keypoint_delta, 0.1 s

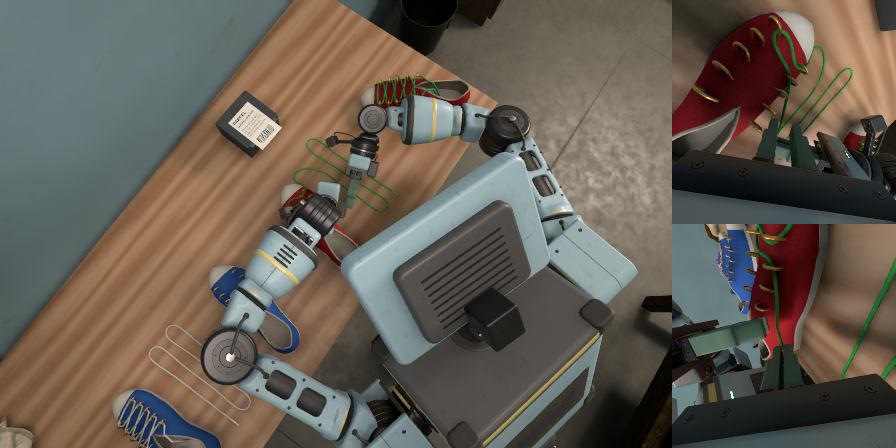R 45 1101 263, -24 41 -88, 15 91 39, 3. L 1 1083 261, 12 92 36, 14 -38 91, 18. Base. Camera 1175, 1 98 19, 100 -1 0

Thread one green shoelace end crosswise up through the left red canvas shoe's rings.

R500500500501504502499496498 L500504501499502496501498504 B500500500
